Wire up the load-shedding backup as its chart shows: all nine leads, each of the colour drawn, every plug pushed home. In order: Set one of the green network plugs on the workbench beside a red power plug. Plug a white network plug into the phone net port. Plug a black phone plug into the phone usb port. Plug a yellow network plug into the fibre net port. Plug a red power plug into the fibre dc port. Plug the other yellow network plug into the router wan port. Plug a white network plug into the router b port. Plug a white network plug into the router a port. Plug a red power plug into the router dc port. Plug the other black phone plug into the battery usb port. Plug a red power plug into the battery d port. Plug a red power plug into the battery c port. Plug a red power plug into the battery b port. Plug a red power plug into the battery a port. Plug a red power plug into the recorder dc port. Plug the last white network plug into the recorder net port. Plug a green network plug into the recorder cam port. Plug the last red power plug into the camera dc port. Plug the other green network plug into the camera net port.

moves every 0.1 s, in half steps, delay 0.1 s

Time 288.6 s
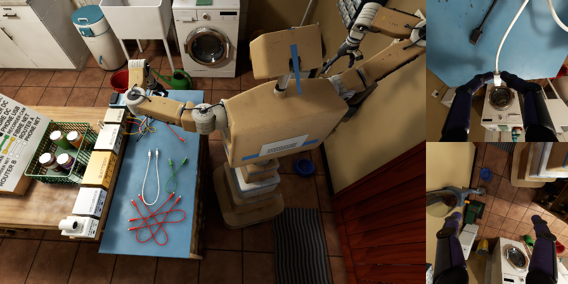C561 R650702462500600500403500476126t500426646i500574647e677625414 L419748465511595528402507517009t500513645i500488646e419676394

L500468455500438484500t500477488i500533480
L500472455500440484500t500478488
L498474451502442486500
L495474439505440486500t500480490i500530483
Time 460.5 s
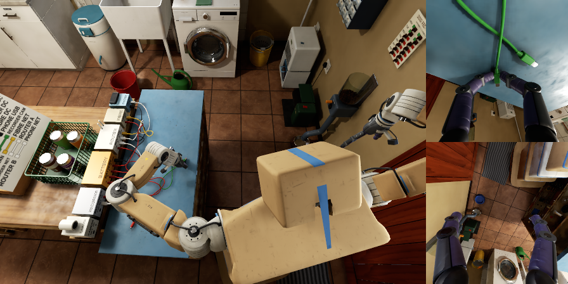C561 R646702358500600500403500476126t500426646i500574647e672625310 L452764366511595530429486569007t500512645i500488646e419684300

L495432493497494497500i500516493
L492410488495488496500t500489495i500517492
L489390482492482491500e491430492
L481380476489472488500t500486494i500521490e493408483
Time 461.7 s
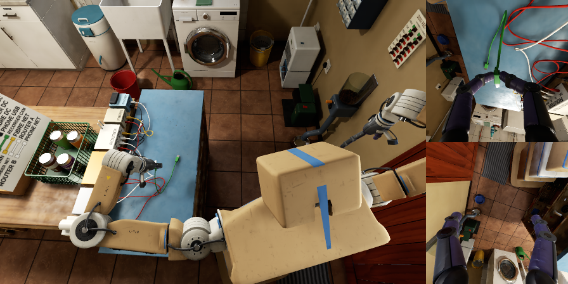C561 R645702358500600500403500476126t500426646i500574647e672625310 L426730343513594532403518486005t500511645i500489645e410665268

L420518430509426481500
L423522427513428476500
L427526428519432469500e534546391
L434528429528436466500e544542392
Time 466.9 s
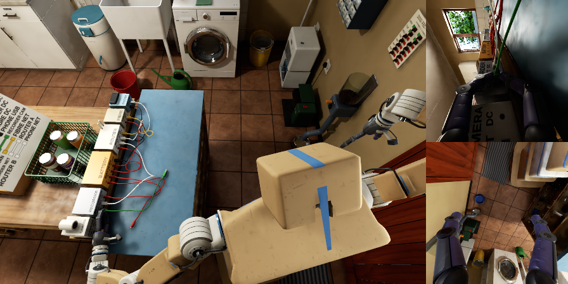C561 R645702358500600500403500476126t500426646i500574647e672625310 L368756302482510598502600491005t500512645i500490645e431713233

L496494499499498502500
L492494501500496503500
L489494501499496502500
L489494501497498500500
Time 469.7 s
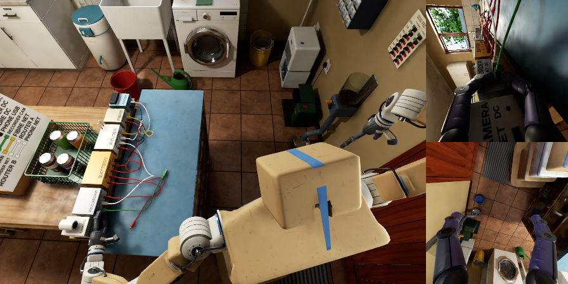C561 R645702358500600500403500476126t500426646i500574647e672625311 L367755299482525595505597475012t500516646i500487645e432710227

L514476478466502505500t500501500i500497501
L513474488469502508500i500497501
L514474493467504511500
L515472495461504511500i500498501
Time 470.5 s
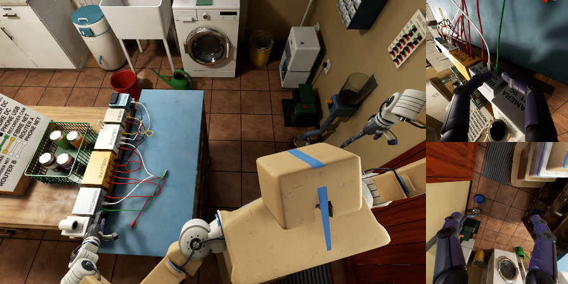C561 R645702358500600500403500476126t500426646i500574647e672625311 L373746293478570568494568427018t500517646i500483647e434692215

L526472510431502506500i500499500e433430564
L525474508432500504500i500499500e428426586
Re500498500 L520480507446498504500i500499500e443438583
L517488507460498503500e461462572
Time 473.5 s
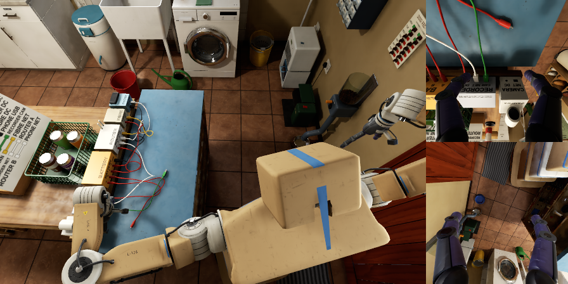C561 R645702358500600500403500476126t500426646i500574647e672625310 L383740295473596500501500400097t500559646i500445647e413663246

L516508500500478500500t500493500i500512495e497488519
L517508502500474500500t500493500i500512489e496488526
L518508500500472500500t500492500i500513485e496492523
L521510500501470498500t500492497i500511489e496498523
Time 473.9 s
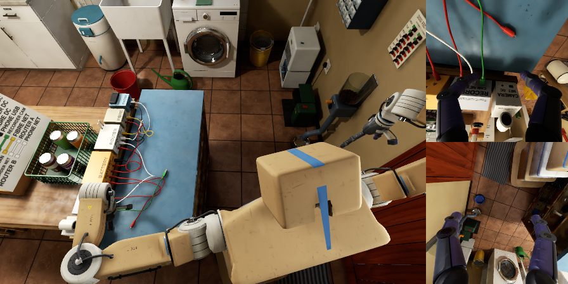C561 R645702358500600500403500476126t500426646i500574647e672624310 L386742295473596495518500402073t500550646i500460642e413661250

L523512501501468498500t500491493i500511494e496496526
L523512501501468498500t500492490i500510498e498494527
L521512500500466500500t500488487i500506499e498494527
L521512500500466500500t500489490i500505500e498492530
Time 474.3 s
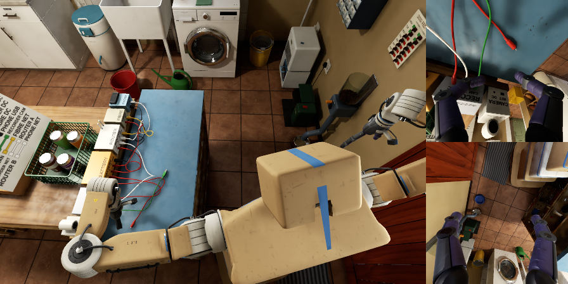C561 R645702358500600500403500476126t500426646i500574647e672624310 L390745296476597490540500408048t500539640i500474631e412660255

L520510502501468498500t500491494i500504500e501482530
L521512503501466498500t500494498i500504500e502476531
L523512501501466498500t500495500e505472534
L521510500501468498500t500495500e505476531
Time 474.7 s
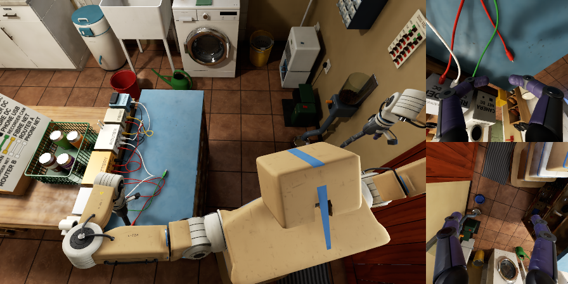C561 R645702358500600500403500476126t500426646i500574647e672624310 L394749296480597484562500421031t500527630i500480631e412657261

L518508500501472498500t500496499i500502499e504482525
L517508502501472498500t500493497i500509496e506480527
L517508502501474498500t500499499i500503499e504488522
L516506500501476498500t500495498i500508496e501500517
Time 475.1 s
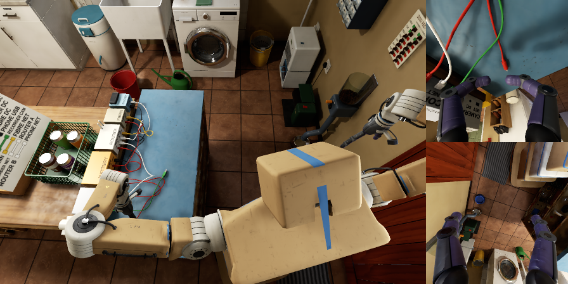C561 R645702358500600500403500476126t500426646i500574647e672624310 L399751297484597480578500437021t500521629i500483629e413652268

L514506499503478500500t500500502i500495502e501500511
L510506498500484500500e499504510
L510504498500488500500e499506507
L508502499500488500500
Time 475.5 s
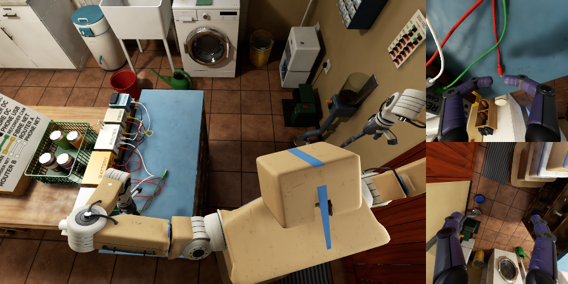C561 R645702358500600500403500476126t500426646i500574647e672624310 L401753297488597478586500450018t500519629i500484629e413652271

L508502499500488500500
hold
hold
hold
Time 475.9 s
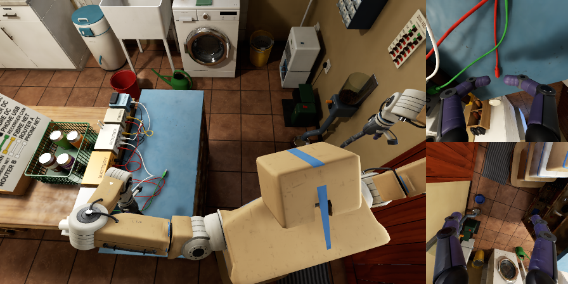C561 R645702358500600500403500476126t500426646i500574647e672625310 L403754297489597477590500457021t500519630i500481630e413653272

L501500496
L498512487503498500500
L494528479
L488546471
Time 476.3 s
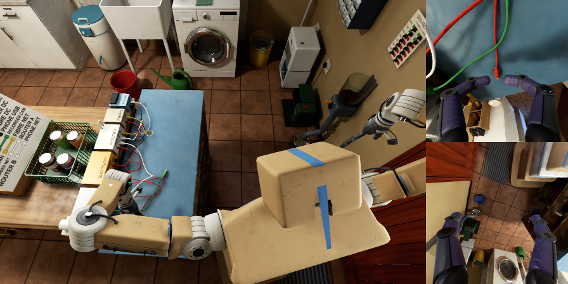C561 R645702358500600500403500476126t500426646i500574647e672625310 L402757296490597478590500457021t500519630i500481630e413654271

L484556467
L488552474
L496536486
L501518493
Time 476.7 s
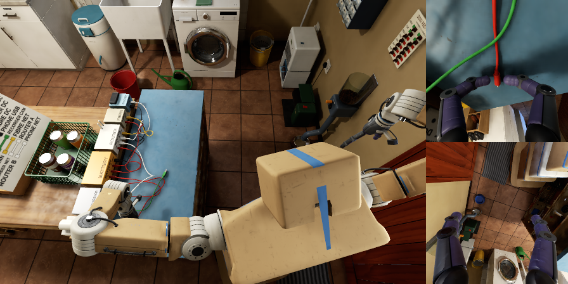C561 R645702358500600500403500476126t500426646i500574647e672625310 L399768291490597478590500457021t500519630i500481630e411661269

hold
L501500498i500500501
Lt500495501i500504501
hold
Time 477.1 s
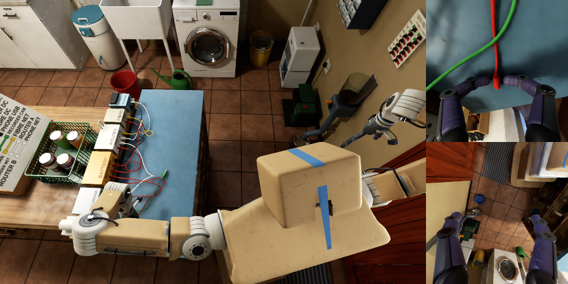C561 R645702358500600500403500476126t500426646i500574647e672625310 L399769290490597478590500457021t500519629i500481630e411662269

Li500504501
Lt500498501i500504501
Lt500498501i500504501
Li500504501
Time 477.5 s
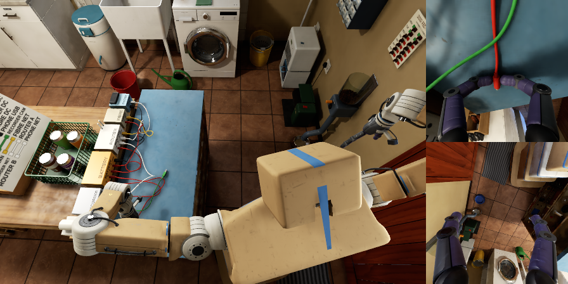C561 R645702358500600500403500476126t500426646i500574647e672625310 L399769290490597478590500457010t500513629i500486630e411662269

Lt500501499i500502499
Lt500497497i500508495
Lt500492495i500514492
Lt500491495i500515491
Lt500490495
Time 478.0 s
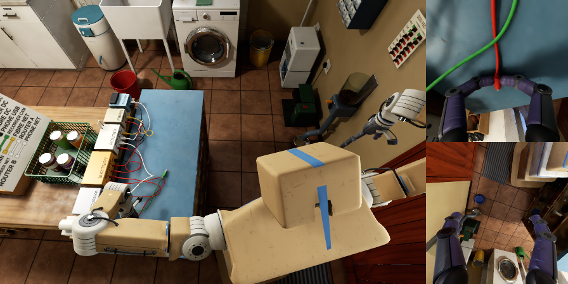C561 R645702358500600500403500476126t500426646i500574647e672625310 L399769290490597478590500457007t500513628i500489629e411662269

Li500514492
Lt500494498i500510496
Lt500497499i500506498
Lt500496499
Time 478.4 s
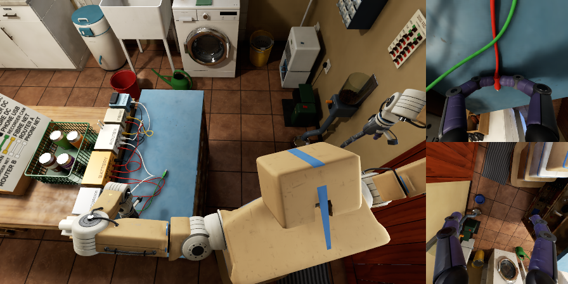C561 R645702358500600500403500476126t500426646i500574647e672624310 L399769290490597478590500457006t500512628i500489629e411662269

L501496498t500494497i500510495
L500482497500502500500t500491495i500515492
L498468496500506500500i500514492
L492460493500524500500t500495497i500508496
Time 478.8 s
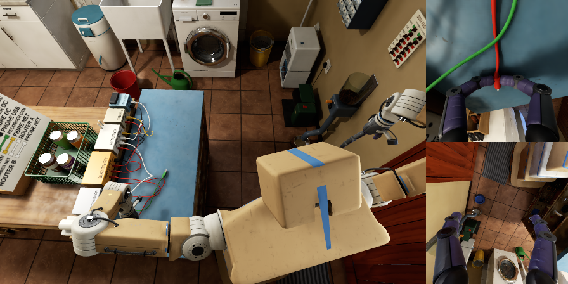C561 R645702358500600500403500476126t500426646i500574647e672625310 L399768291490597479590500457006t500512629i500489629e411662268

L484460488499544502500
L475466486499560502500t500494497i500509495e508466473
L471472485500570500500e513454476
L468476485500576497500t500493496i500511494
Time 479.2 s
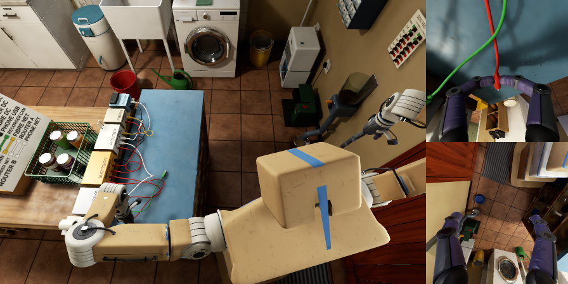C561 R645702358500600500403500476126t500426646i500574647e672625310 L396761289484597483574501433006t500512629i500489630e412657262

L465480488500576497500t500491495i500513492
L463484491501574496500t500490494i500515491
L458488493502572494500t500489493i500517489
L450496493502560494500t500488492i500519487
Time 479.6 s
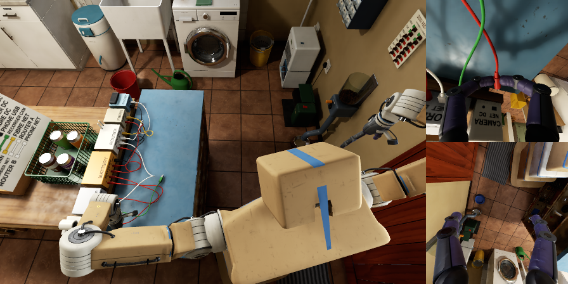C561 R645702358500600500403500476126t500426646i500574647e672624310 L388757287479598494527499404006t500512629i500489629e415648257

L442504497501546496500t500487492i500520487
L448510499500526497500t500486492i500521486
L462508501500510500500t500488493i500519488
L480504498t500487492i500520487
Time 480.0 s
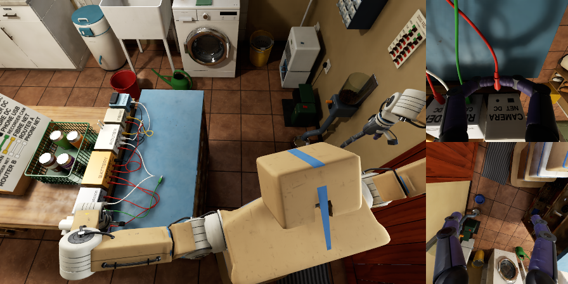C561 R645702358500600500403500476126t500426646i500574647e672624310 L376758287482598501494500400005t500511629i500489629e415649256

Lt500490495i500516491
Lt500494497i500511495
Li500510495
hold
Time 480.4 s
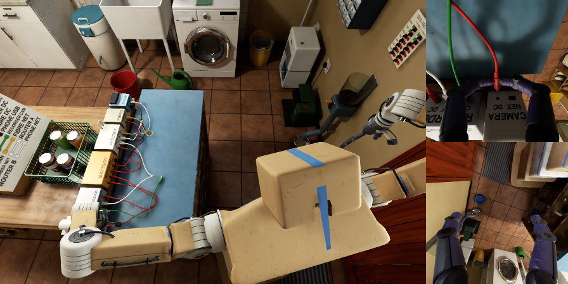C561 R645702358500600500403500476126t500426646i500574647e672624310 L374759287482598501493500400006t500511629i500489630e414651257

hold
L500496500
L497492500
L494490500502502501500
L492490501
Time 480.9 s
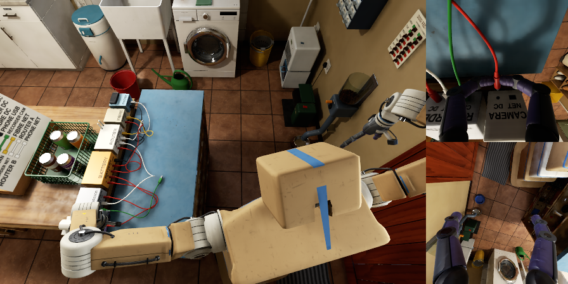C561 R645702358500600500403500476126t500426646i500574647e672624310 L373759287482598501493500400006t500512630i500489630e414651257

L490494499
L491496498
L490498499
L492496501
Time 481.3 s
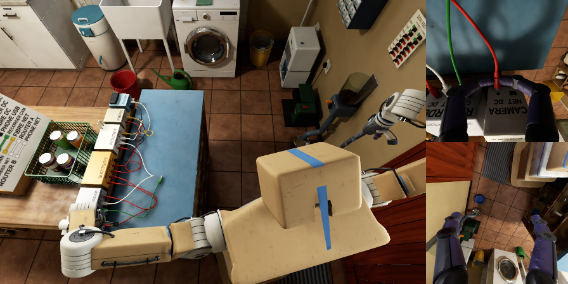C561 R645702358500600500403500476126t500426646i500574647e672624310 L371758287481598502492500400006t500512630i500489630e414651257

L494496500
L494496498
L494498498
L496496499
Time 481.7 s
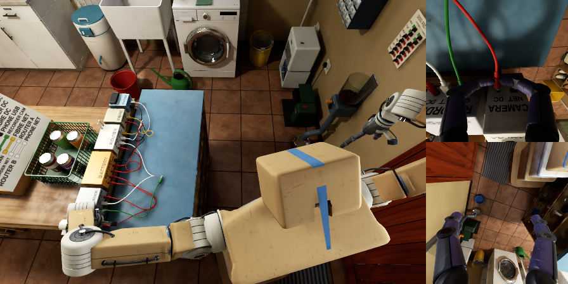C561 R645702358500600500403500476126t500426646i500574647e672624310 L369758288481598502492500400006t500512630i500489630e413652257

L496496499
L496496499
L496494499
L496494499i500512494
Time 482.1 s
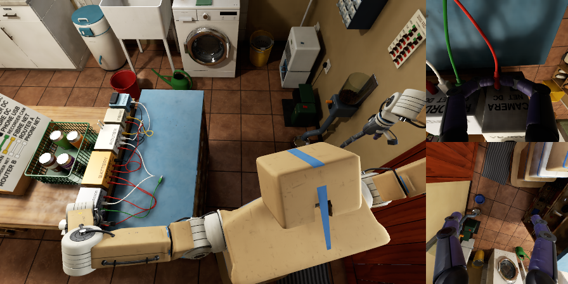C561 R645702358500600500403500476126t500426646i500574647e672624310 L368758288481598502492500400006t500512630i500489630e413653258

L496496499t500491495i500514492
L494498498t500490494i500516490
L493498499t500489492i500518488
L493498499t500487492i500520487
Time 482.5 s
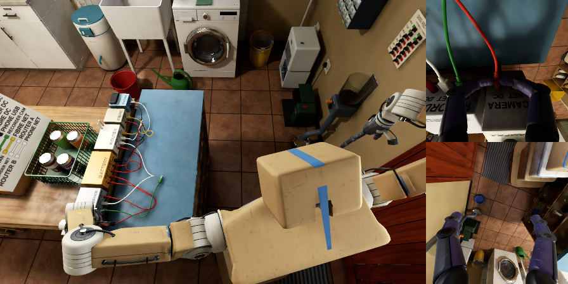C561 R645702358500600500403500476126t500426646i500574647e672624310 L367758288481598502492500400006t500511630i500489630e413653258

L490496499t500486491i500522485
L490496499
L487496499
L487496499
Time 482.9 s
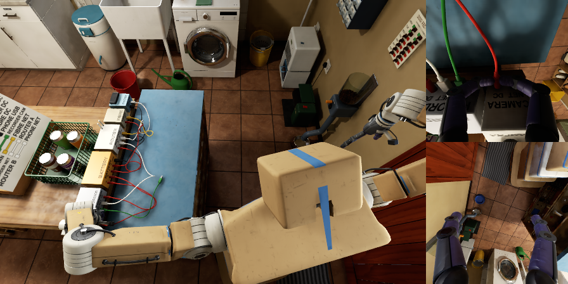C561 R646702358500600500403500476126t500426646i500574647e672624310 L367758288482598502492500400005t500511629i500489630e413654258

L487496499
L490496499
hold
hold
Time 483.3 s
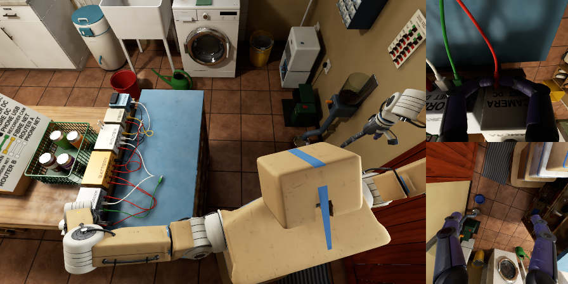C561 R646702358500600500403500476126t500426646i500574647e672624310 L366758288482598502492500400005t500511629i500489630e413655259

hold
L490494499
hold
L487494499
Le499498510
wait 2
L492494501t500489493i500517489
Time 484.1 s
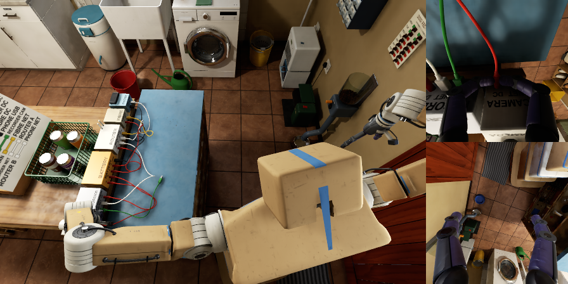C561 R646703358500600500403500476126t500426646i500574647e672624310 L365758288482598501492500400005t500511629i500489630e413654260

L496494499t500496498i500506497
L498492499t500501500i500499500
L501486498t500503500i500497500
L511468499t500505500i500495500
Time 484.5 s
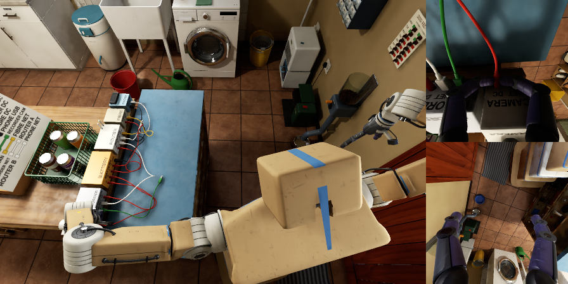C561 R645702358500600500403500476126t500426646i500574647e672624310 L365757288481598502492500400007t500512630i500488630e413654259

L525452498t500502500i500498500
L546444496t500505500i500495500
L559444493i500496500
L555454492
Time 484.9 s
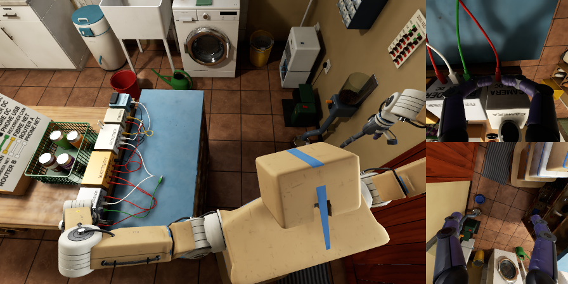C561 R645702358500600500403500476126t500426646i500574647e672624310 L370749288481598502492500400014t500516630i500485630e416645257

L539468495
L521484497
hold
hold
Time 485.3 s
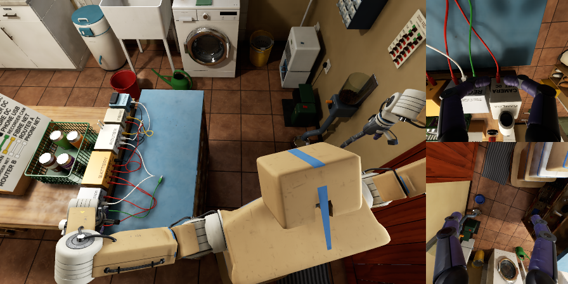C561 R645702358500600500403500476126t500426646i500574647e672624310 L379742287480598502492500400021t500519630i500481630e420638253

hold
Lt500500501
Lt500506506i500493506
Lt500521514i500477515
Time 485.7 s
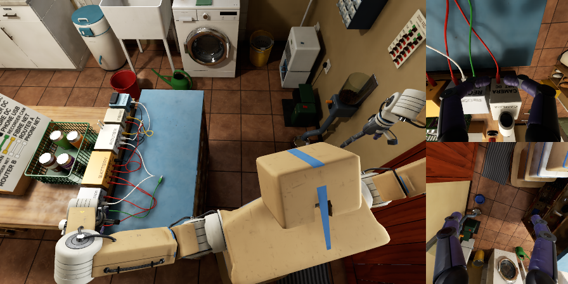C561 R645702358500600500403500476126t500426646i500574647e672624310 L378743287481598502492500400022t500520630i500481631e420638253

Lt500540517i500457517
Lt500545510i500453509
Lt500533502
Lt500517498i500484498
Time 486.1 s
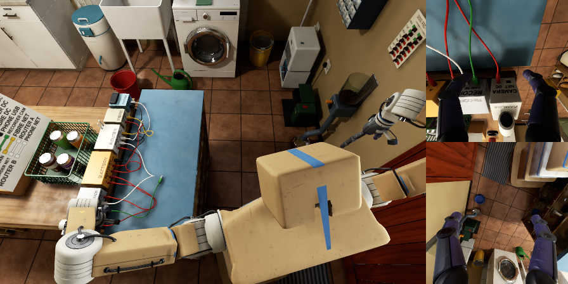C561 R645702358500600500403500476126t500426646i500574647e672624310 L378743287481598502492500400111t500564648i500436648e420638253

Li500494499
hold
L503496500500502500500t500495500i500506500
L507498504500506500500t500488500i500512500
L512498508502512501500t500488500i500511500
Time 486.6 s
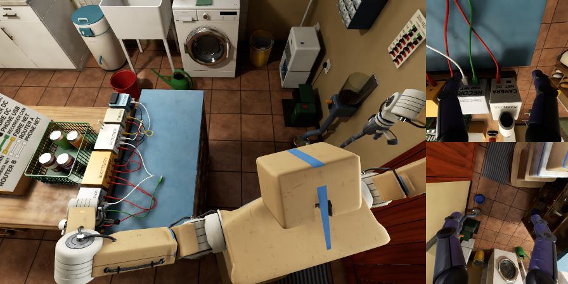C561 R645702358500600500403500476126t500426646i500574647e672624310 L379743287481598502491500400126t500573647i500427647e420638253

L515498510502514501500t500491499i500511499
L516498512499516502500t500494499i500511499
L521500518499524502500t500495500i500511500
L526502522502530501500t500494500i500512500
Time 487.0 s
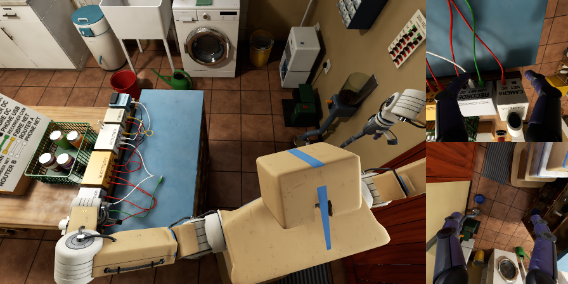C561 R645702358500600500403500476126t500426646i500574647e672624310 L381743290481598504482500402099t500559646i500443646e420638253

L529500525502532501500t500493500i500513500
L530500526502534501500t500492500i500512500e502492510
L533502529502538501500t500492500i500512500
L536502534503540503500t500492500i500512500
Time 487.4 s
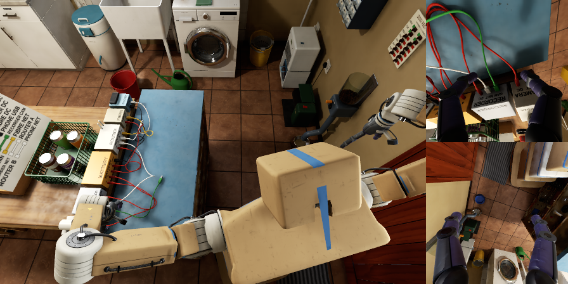C561 R645702358500600500403500476126t500426646i500574647e672624310 L387744295481598509459500409077t500551646i500457646e421637255

L538504536503542503500t500492500i500512500
L538504533502544501500t500492500i500512500
L536502532502542501500t500490500i500512500
L535502533502542501500t500488500i500510500
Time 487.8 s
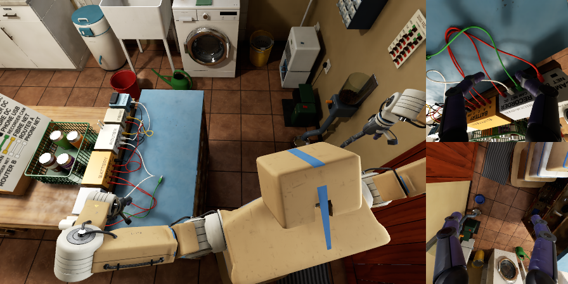C561 R645702358500600500403500476126t500426646i500574647e672624310 L394745303483597515433500426054t500541646i500471647e420637256

L536504534503542503500t500488500i500505500
L536504534504542501500t500488500i500503500
L535504533503542500500t500497500i500502500
L536502534503542500500t500494498i500512496
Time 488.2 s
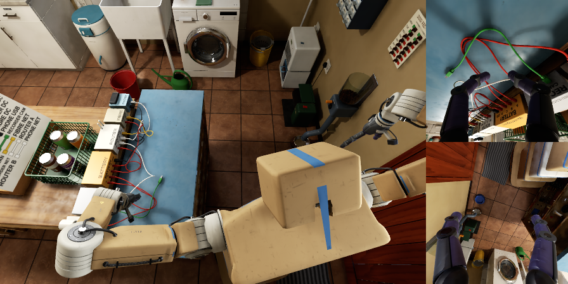C561 R645702358500600500403500476126t500426646i500574647e672624310 L402746311487597521414500450031t500527646i500480647e419638258

L536502534503542500500t500495500i500501500e496506520
L536504534503542500500t500491498i500510497
L535504533504542501500t500498501i500495502
L533502535504542501500t500500501
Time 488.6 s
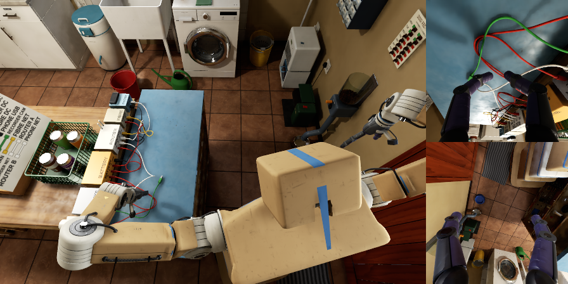C561 R645702358500600500403500476126t500426646i500574647e672624310 L409748319495597525402500479018t500520645i500485645e418640262

L532502531503540500500
L529504528503536500500
L527502527503532500500
L526502525501530498500
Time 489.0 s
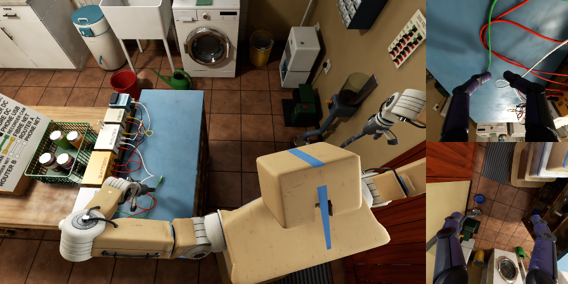C561 R645702358500600500403500476126t500426646i500574647e672624310 L416749326502596528400500508021t500520646i500482647e417642266

L520500520501524498500
L517500515503518500500
L515500510503516500500
L511498509501514498500
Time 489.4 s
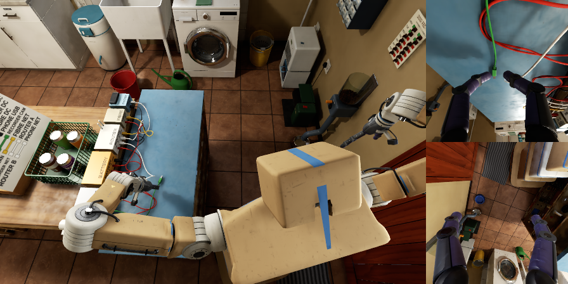C561 R645702358500600500403500476126t500426646i500574647e672624310 L421750331508596528404500526022t500520646i500481647e416644270

L507498504
hold
hold
hold
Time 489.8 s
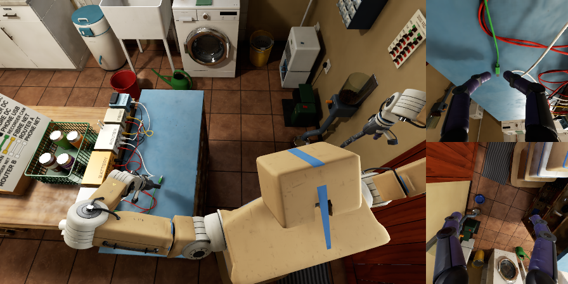C561 R645702358500600500403500476126t500426646i500574647e672625310 L422750332510595528405501532022t500520646i500481647e416644272

hold
L503512508502500507500
L508528518504500514500t500499500
L513544527505500518500
L515554532507500519500
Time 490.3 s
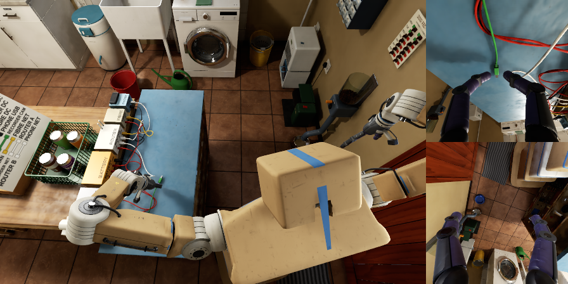C561 R645702358500600500403500476126t500426646i500574647e672624310 L423753334505596529406496532022t500520646i500481647e416645276

L511550523507500514500
L506534511
L503516503
L501504498
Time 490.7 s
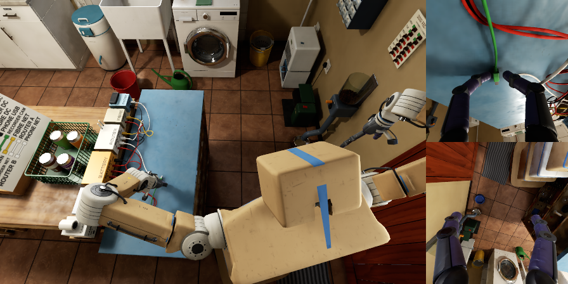C561 R645702358500600500403500476126t500426646i500574647e672625310 L425764340497595532406486532021t500519646i500481647e416651286

hold
Lt500494500i500504501
hold
Lt500494500
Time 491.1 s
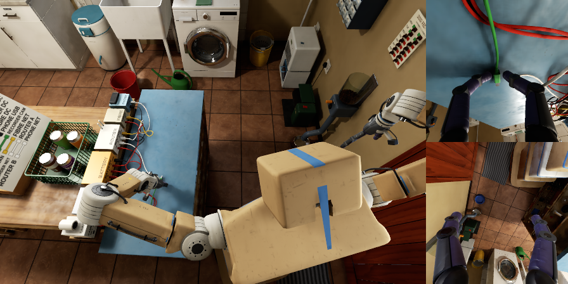C561 R646702358500600500403500476126t500426646i500574647e672624310 L425764340497595532406486532018t500518646i500483646e416652286

Lt500494499i500505500
Lt500499500i500502500
Lt500492497i500511496
Lt500485493i500521490
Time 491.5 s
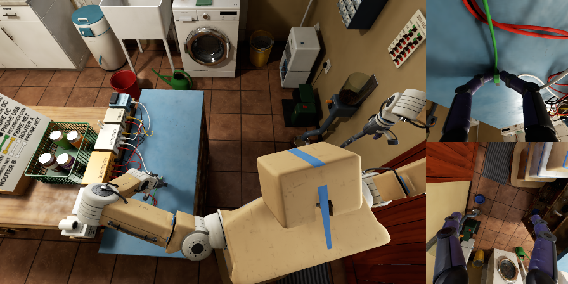C561 R646702358500600500403500476126t500426646i500574647e672624310 L425764340497595532406486532009t500512646i500486647e416652286

Lt500480490i500528485
hold
Lt500484492i500524488
Lt500483491i500526487
